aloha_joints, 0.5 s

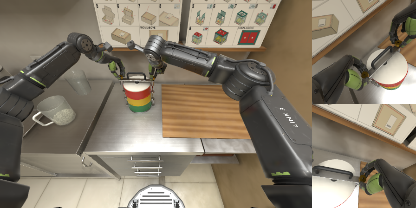R joints 97 9 -86 72 59 -82 88, 622 21 225, 7 19 -98, 94 -34 0, 16, tips 14 32 123, 25 64 125, 6 63 125, -10 42 57, -22 41 52. L joints 88 40 -71 73 84 -69 16, 630 199 226, -7 -18 -98, -94 33 0, 16, tips 17 -33 124, 24 -62 125, 6 -64 125, -9 -40 60, -21 -39 55. Torso joints 449. Base. Head 0 46. Camera 107 2 549, 69 0 -72, 0 -100 0
[1.536, 0.704, -1.232, 1.278, 1.469, -1.197, 0.278, 0.16, 0.017, -0.033, 0.124, 0.024, -0.062, 0.125, 0.006, -0.064, 0.125, -0.009, -0.040, 0.060, -0.021, -0.039, 0.055, 1.697, 0.154, -1.506, 1.258, 1.034, -1.434, 1.530, 0.17, 0.014, 0.032, 0.123, 0.025, 0.064, 0.125, 0.006, 0.063, 0.125, -0.010, 0.042, 0.057, -0.022, 0.041, 0.052, 0.449, 0.000, 0.000, 0.000, 0.000, 0.800]

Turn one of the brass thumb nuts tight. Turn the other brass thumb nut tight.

[1.533, 0.560, -1.132, 0.915, 1.728, -1.371, -0.409, 0.02, 0.015, -0.045, 0.120, 0.023, -0.058, 0.124, 0.006, -0.055, 0.122, -0.010, -0.041, 0.057, -0.021, -0.041, 0.052, 1.710, -0.035, -1.520, 1.032, 0.988, -1.701, 1.878, 0.03, 0.016, 0.042, 0.121, 0.022, 0.056, 0.123, 0.006, 0.058, 0.123, -0.011, 0.043, 0.056, -0.022, 0.042, 0.051, 0.449, 0.000, 0.000, 0.001, 0.001, 0.800]
